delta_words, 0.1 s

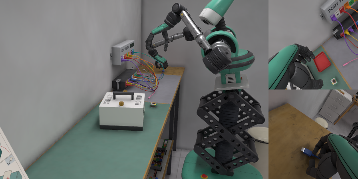R 226 519 2177, 2 98 19, 99 1 -15, 7, tips 18 31 106, 18 63 108, 6 43 74, -10 40 66, -21 39 59. L 126 231 1440, 0 100 0, 95 0 -31, 61, tips 15 -9 125, 21 -85 126, 4 -85 125, -12 -86 122, -27 -87 110. Base. Camera 538, 0 30 95, 100 -1 0

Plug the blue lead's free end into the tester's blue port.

R right 4 down 3 near 2 tipaway 0 close 2t500502500i500498500m500501499r500500500l500500500 L right 0 open 1t500500500i500501500m500500500r500500500l500500500 B500500500
